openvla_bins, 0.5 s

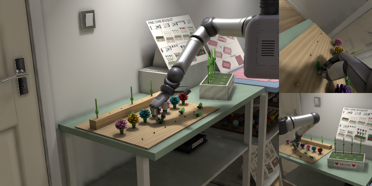R 85 115 1517, 5 96 27, -85 18 -49, 1, tips 13 29 104, 13 47 105, 5 37 56, -8 34 50. Base. Camera 1311, -5 -96 -27

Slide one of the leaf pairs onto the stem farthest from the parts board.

132 94 128 128 131 129 0 128 128 128 128 128 128 128 128 127 128 129 126 128 128 128
